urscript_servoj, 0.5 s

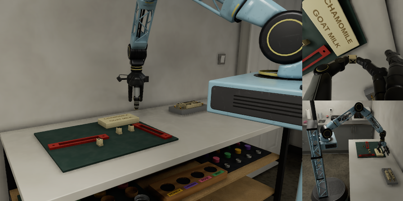R joints -6 54 -26 91 30 39 10, 792 -147 97, 4 -4 -100, 73 -68 6, 18, tips 0 -22 176, 30 100 174, 0 19 178, -30 101 173. Torso joints 665. Base. Camera -106 765 395, 64 -74 -21, -75 -66 2
servoj([-0.1129, 0.9376, -0.4452, 1.5895, 0.5290, 0.6854, 0.1801])
rq_move(226)
set_thumb([0.000, -0.022, 0.176])
set_index([0.030, 0.100, 0.174])
set_middle([0.000, 0.019, 0.178])
set_ring([-0.030, 0.101, 0.173])
set_torso([0.665])
set_base([0.000, 0.000, 0.0000])

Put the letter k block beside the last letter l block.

servoj([0.1620, 0.9163, -0.3438, 1.5925, 0.4412, 0.6512, -0.2200])
rq_move(251)
set_thumb([0.000, -0.016, 0.174])
set_middle([0.000, 0.012, 0.175])
set_base([0.000, 0.000, -0.0003])
